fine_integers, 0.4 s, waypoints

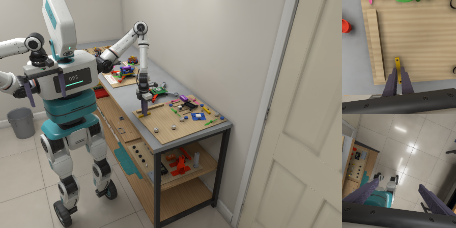R 318 -194 403, 0 0 -100, 0 -100 0, 128. L 220 410 31, 0 0 -100, 99 -11 0, 12. Base. Camera 1452 -514 1020, -61 58 -54, 67 74 3
31810,-19401,40341,-31407,3,-6,12800,22003,41011,3110,-23435,-20921,-47,1178,0,0,0

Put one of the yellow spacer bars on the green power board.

31810,-19396,40341,-31407,2,-6,12800,21605,41524,7086,-23437,-20925,-54,0,-5,4,1
